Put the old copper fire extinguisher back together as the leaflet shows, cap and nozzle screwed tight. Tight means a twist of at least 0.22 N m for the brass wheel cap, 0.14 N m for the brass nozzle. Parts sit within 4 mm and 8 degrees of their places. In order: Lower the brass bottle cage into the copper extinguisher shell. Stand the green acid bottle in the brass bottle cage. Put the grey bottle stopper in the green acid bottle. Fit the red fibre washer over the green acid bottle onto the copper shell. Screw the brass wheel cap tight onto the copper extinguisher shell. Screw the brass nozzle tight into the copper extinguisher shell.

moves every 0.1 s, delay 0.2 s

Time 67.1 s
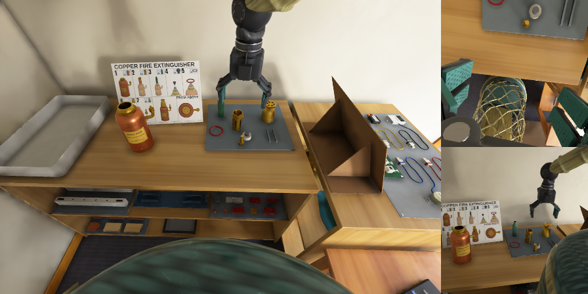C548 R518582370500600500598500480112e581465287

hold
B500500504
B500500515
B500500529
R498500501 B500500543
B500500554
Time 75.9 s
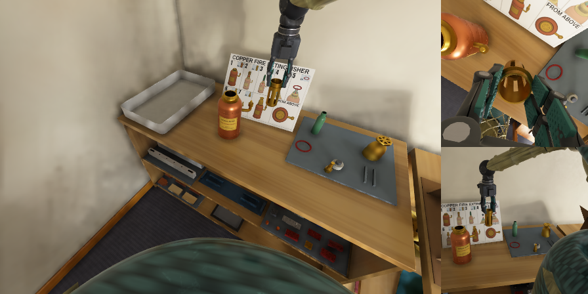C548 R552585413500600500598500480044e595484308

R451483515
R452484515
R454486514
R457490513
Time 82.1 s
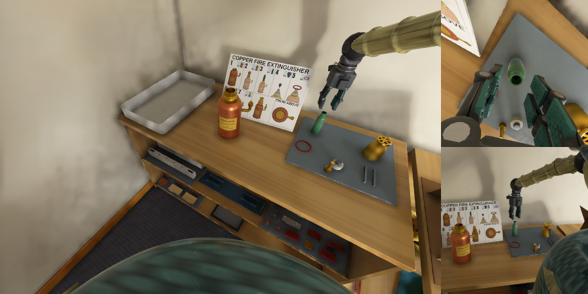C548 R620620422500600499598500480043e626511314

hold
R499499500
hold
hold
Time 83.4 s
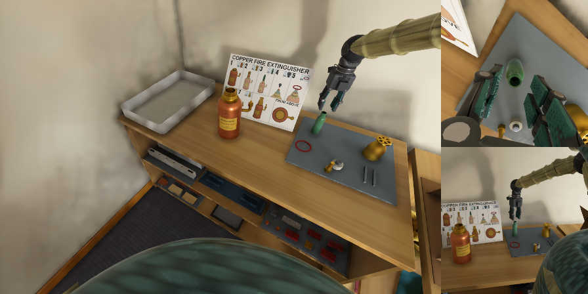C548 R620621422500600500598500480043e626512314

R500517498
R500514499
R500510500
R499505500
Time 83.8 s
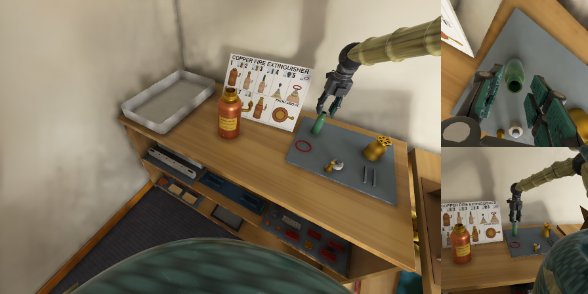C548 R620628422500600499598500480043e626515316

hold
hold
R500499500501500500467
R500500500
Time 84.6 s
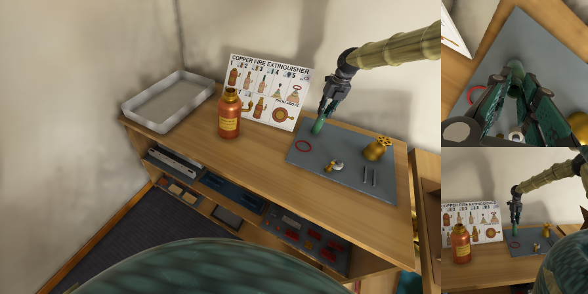C548 R620631422500600500598500480019e626516316

R498489499
R496476499e500489493
R487462500e495483492
R476456501e489479493
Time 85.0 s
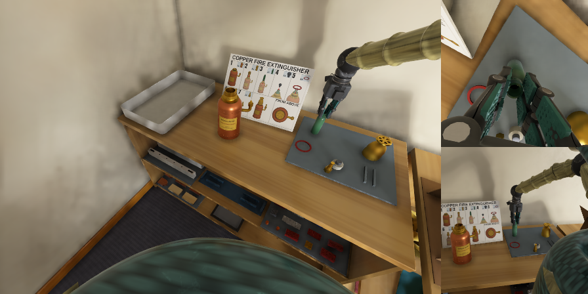C548 R620630421500600500598500480019e626515316

R466457501
R460462501
R457467501
R455470501e478483501
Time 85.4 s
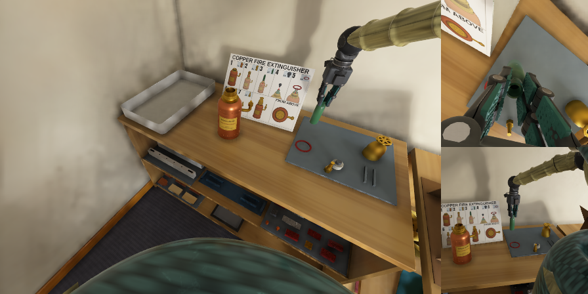C548 R611613422500600500598500480020e622506313

R453472502e478485501
R452475502e476486503
R450475502e474486503
R451475501e474487503
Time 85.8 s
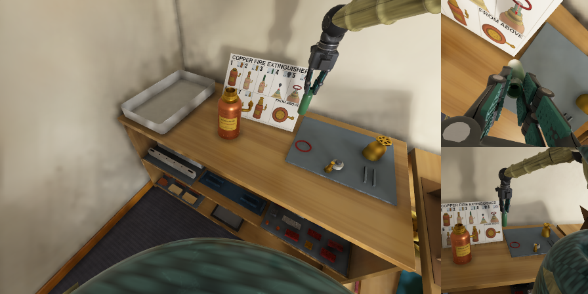C548 R592599422500600500598500480020e612498313

R452475501e473489503
R453475502e473489503
R452476502e473490503
R451476501e472491503
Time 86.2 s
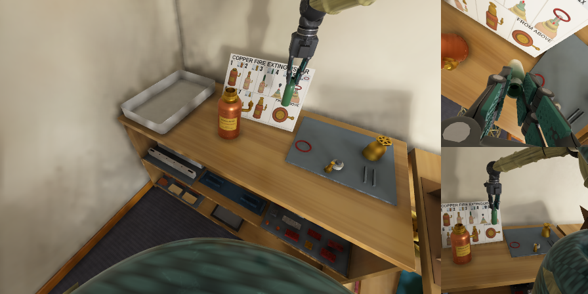C548 R570588423500600500598500480020e600492314

R452475501e471492503
R452474502e470493503
R452476501e471495504
R451477501e470496504
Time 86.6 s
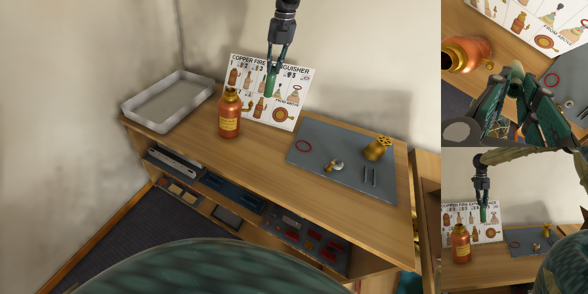C548 R549578424500600500598500480020e587487315

R450479502e468497505
R451483502e468499506
R456492501e472502507
R464501501
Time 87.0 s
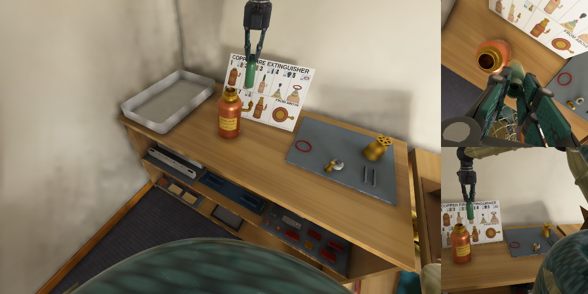C548 R528568424500600500598500480020e574485316

R478510500
R491513500
R499509500
R500502500
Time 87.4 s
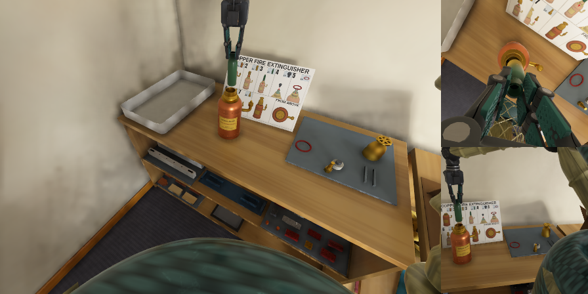C548 R512567425500600500598500480020e564487319

hold
hold
hold
hold
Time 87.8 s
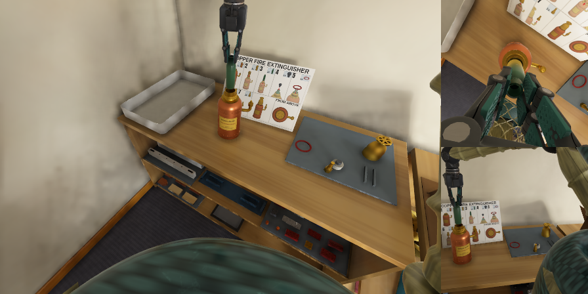C548 R512570425500600500598500480020e563487319

R502500499
R503500499
hold
R500499500
hold
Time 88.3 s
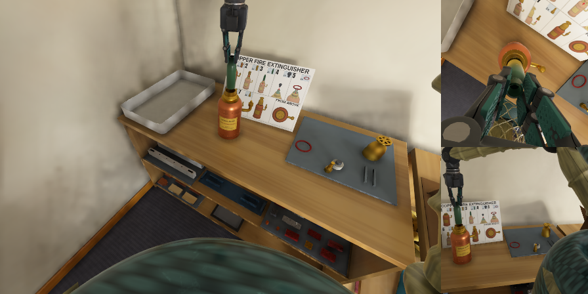C548 R512570425500600500598500480020e564487319

hold
R499506499
R498514499
R498521499
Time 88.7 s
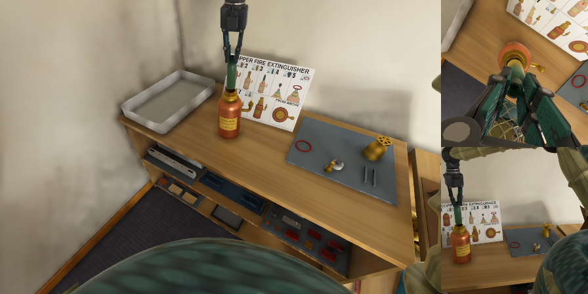C548 R512570425500600500598500480020e564487319

R499524499
R500531499e503510509
R500536500e503512511
R500536500e501512510
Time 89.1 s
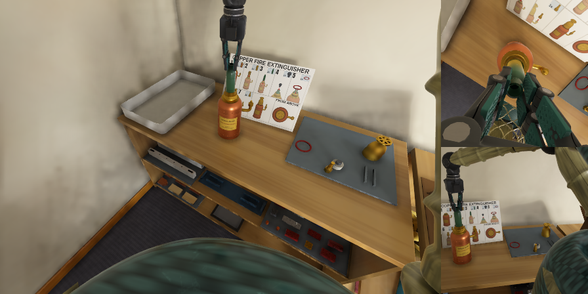C548 R512578425500600500598500480020e563489321

R500531499e500509508
R500522499e500507506
R500513499
R500506499
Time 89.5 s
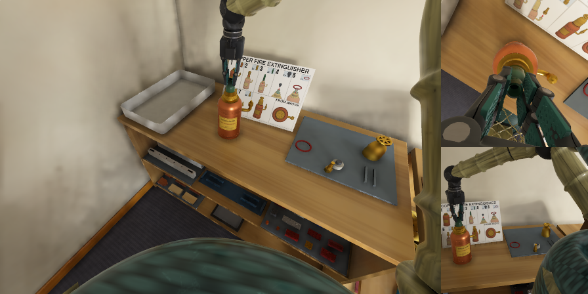C548 R512594424500600500598500480020e564494325

R500502500
R500500500
hold
R500500500500500500521
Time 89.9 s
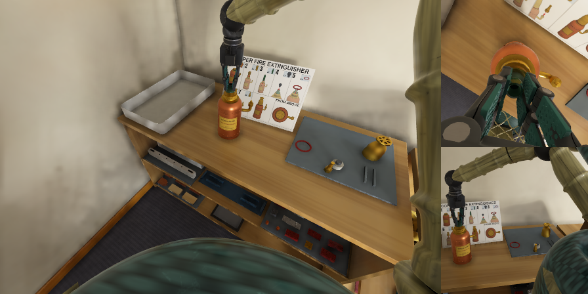C548 R512597425500600500598500480020e564495326

hold
hold
hold
R500498500
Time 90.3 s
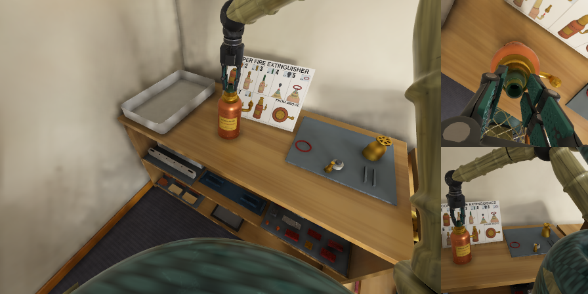C548 R512598425500600500598500480039e564495326

R500489500
R501478499500502500500
R508473495500506500500
R517474491500509500500
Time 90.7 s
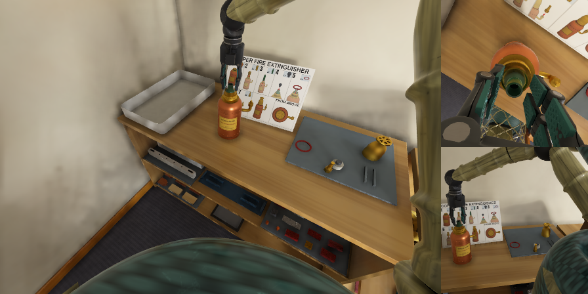C548 R512596425500600500598500480041e564494325

R529486486500511500500e518483483
R539499481500511500500e525484482
R544511478499510500500e527487483
R544516478499509500500e526490485
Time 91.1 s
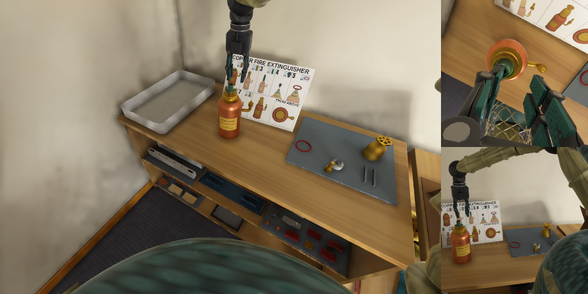C548 R519586421500600501595500468041e568487319

R543520479500508499500e525492486
R542522480500508499500
R542522480500508500500
R543522479499508500500
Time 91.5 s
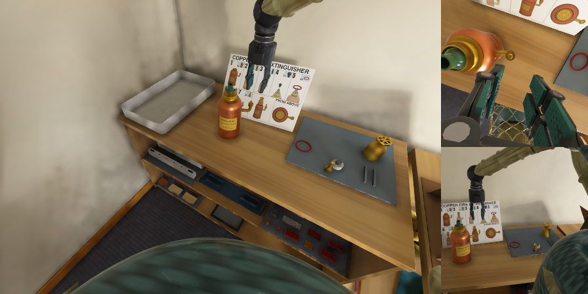C548 R538593412500600500590500455041e580482312

R543522478499509500500
R542523479500509500500e522499489
R541522480500508499500e521500490
R541522480500508499500
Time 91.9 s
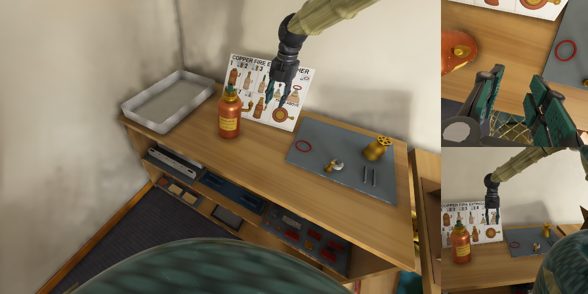C548 R557603403499600500583500444041e589481307

R540522480500508500500
R541522479500508500500
R542523479499508499500e519503493
R542523479499508499500e520504493
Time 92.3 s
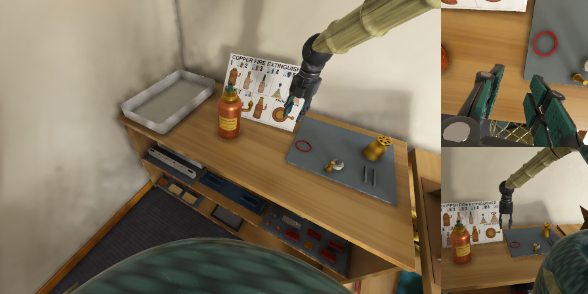C548 R575613394499600500575501434041e599481303

R542523480500508500500e519504493
R542522480500508500500e519505493
R541522479500507499500e519506494
R542523479500507499500e520507494
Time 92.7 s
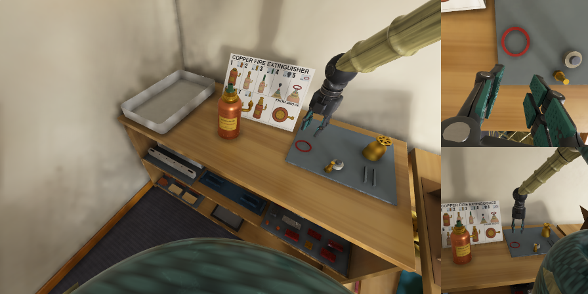C548 R594623385499600500567501426041e608482299

R541523480500507499500e520508495
R540524480500508500500e519509496
R536522482500508500500e515509498
R530519485500507499500e512509499
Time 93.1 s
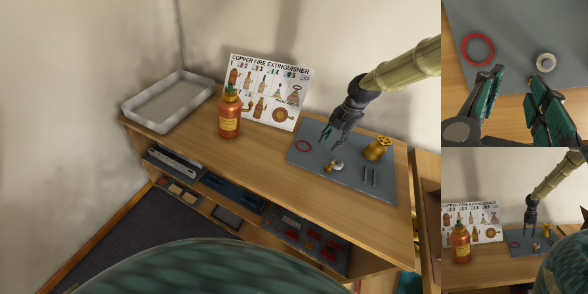C548 R612634376500600500558500419041e617486296

R518515491500505499500
R508512496500504499500
R503507498
hold
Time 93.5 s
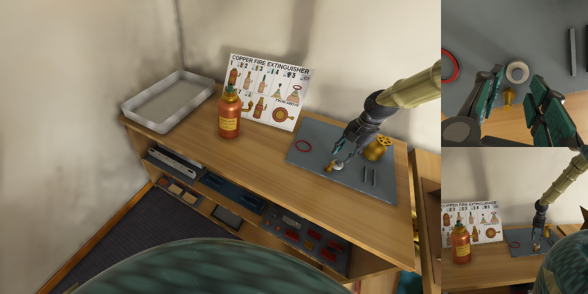C548 R625642369499600500550501413041e623490296

hold
R499499501
hold
hold
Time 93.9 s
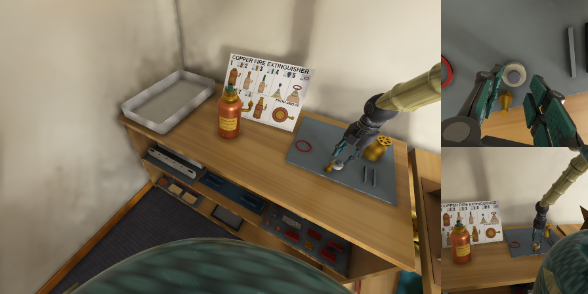C548 R626644369500600500548500412041e623491297

R499499500
R498499501
hold
R499500500
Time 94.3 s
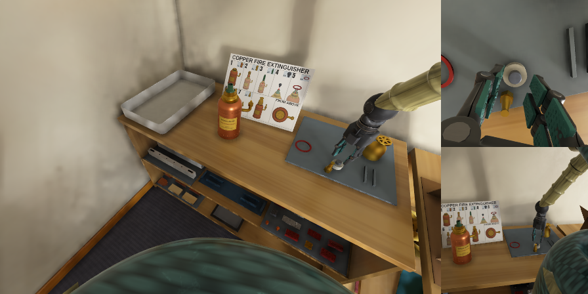C548 R626644369500600500548500412041e622490297

hold
hold
R501509500
R503519500
R503522500
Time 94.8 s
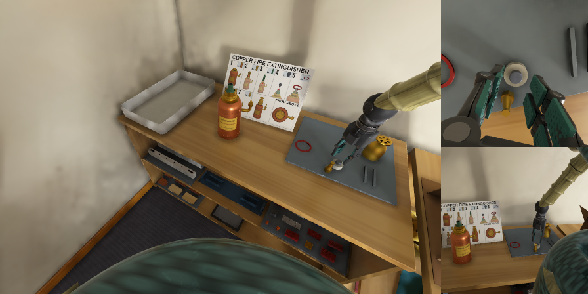C548 R625644369500600500548500412041e622490297

R501518500500500500470
R500509499500500500500
R499503499
hold
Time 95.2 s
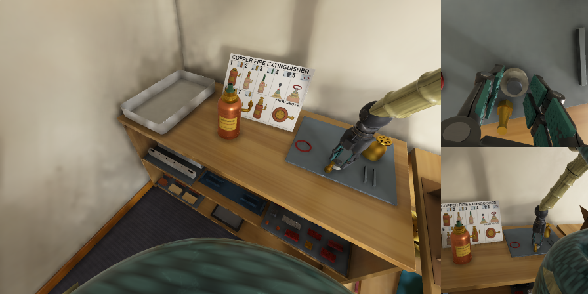C548 R626653369500600500548500412041e623495302

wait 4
R500500500
R500500499
hold
hold
R500500500
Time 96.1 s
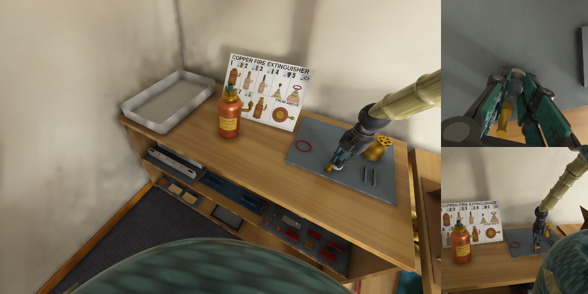C548 R626653369500600500548500412020e623496303

hold
R500498500
R500489500
R498477501e501488486
R490466504500499500500
R481460509500498500500
R470462515500498500500
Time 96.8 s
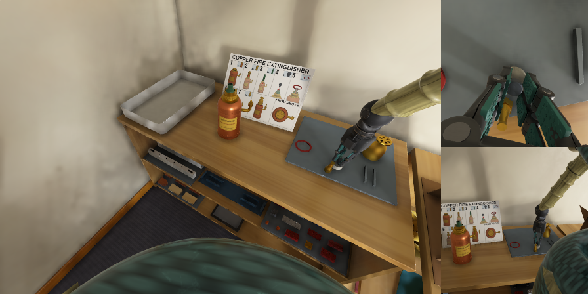C548 R626649369500600500548500412020e623493299

R463466518499498500500
R461470519499498500500e478487502
R460473519e479489503
R459475520500499501500e478491505
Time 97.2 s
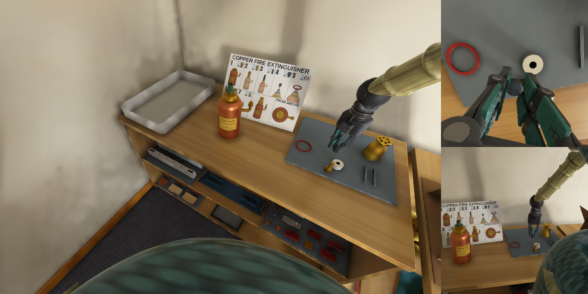C548 R615633375500600500551500414020e615484296

R456476522500498500500e476492506
R455476522500498500500
R456476521
R458476521501499501500
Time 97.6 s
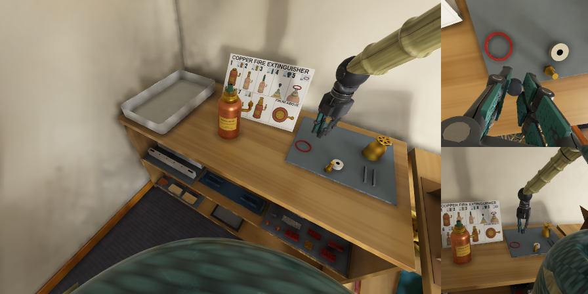C548 R597621384500600500552499415020e605480298

R458477520500498501500
R457477521500498500500e479497507
R457477521500498500500
R457476520
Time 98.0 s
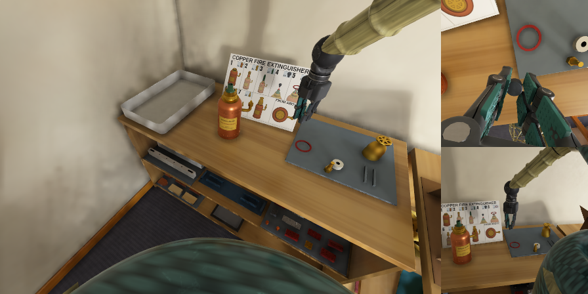C548 R578611393500600500554500416020e593477301

R457476520500498501500
R457476521
R458477521501498500500e476502509
R458477521e477503509
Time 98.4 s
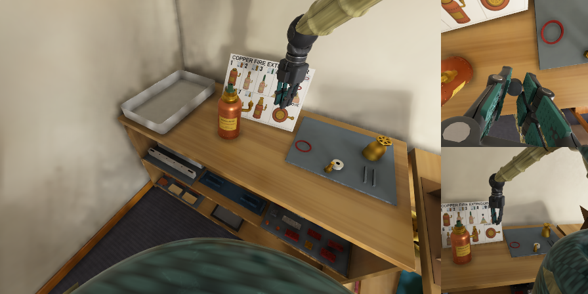C548 R559601402500600499557499418020e582477305

R457476521500498500500
R456477521
R456479521500499500500
R456481521501498501500
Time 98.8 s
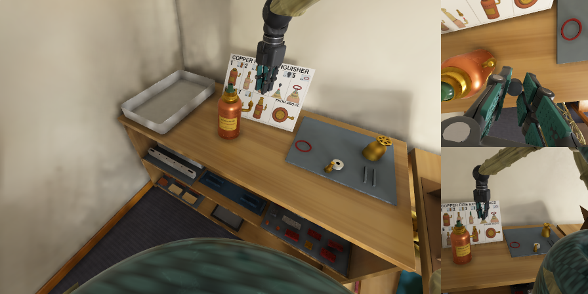C548 R540590411500600500559500419020e571478309

R457484521501498501500e476512514
R462493519500498500500e479515516
R469503516500498500500
R480510509
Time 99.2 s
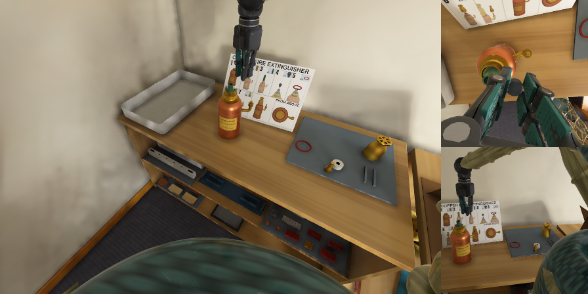C548 R521582421500600500561500421020e559482315

R492513503
R499508500
hold
R500500500500499500500
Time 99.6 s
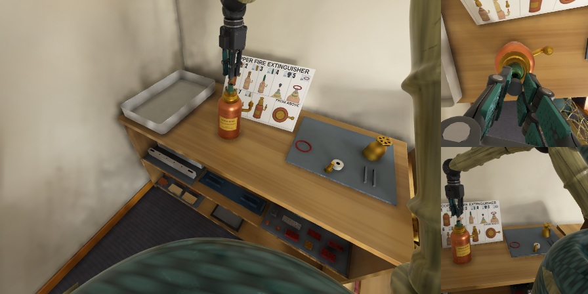C548 R512585425500600499562499422020e553487320

hold
hold
R501505499
R501510499
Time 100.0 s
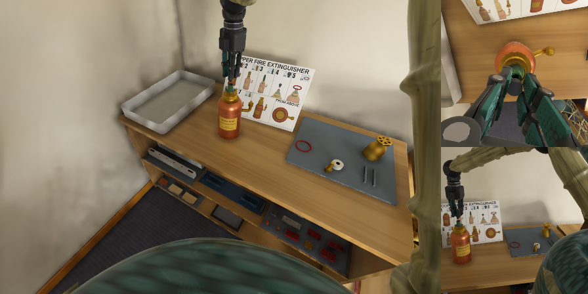C548 R512586425500600500563500422020e553488320

R502513499
R501513500
R499511500
R499508500
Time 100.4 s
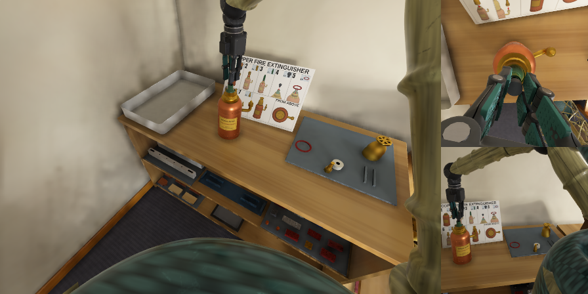C548 R512590425500600500563500422020e553488321

hold
hold
R500500500500500500520
hold
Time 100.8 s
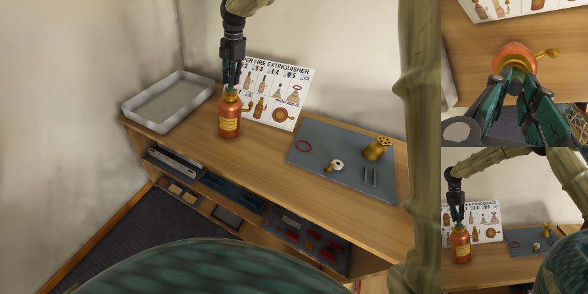C548 R512593425500600500563500422020e552490322

hold
hold
R500498499
R501489499
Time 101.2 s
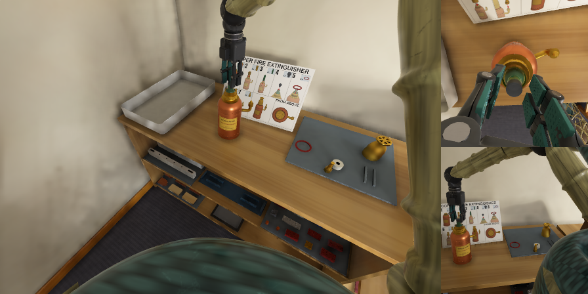C548 R512593425500600500563500422040e552490322

R503478499500500500507
R511474496
R522479493500500500512e518488488
R535492489e527488488
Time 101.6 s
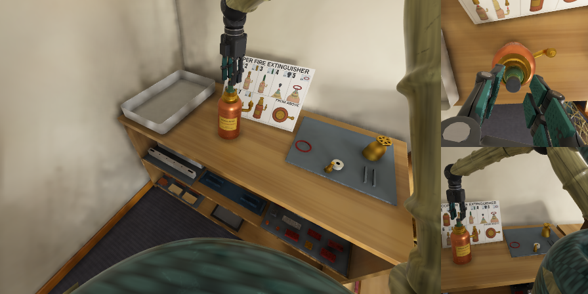C548 R513589425500600500563500422040e553488320

R544505486500500500504e530489488
R547514485e530492489
R546519485500500500505e530495491
R545522485e529497493
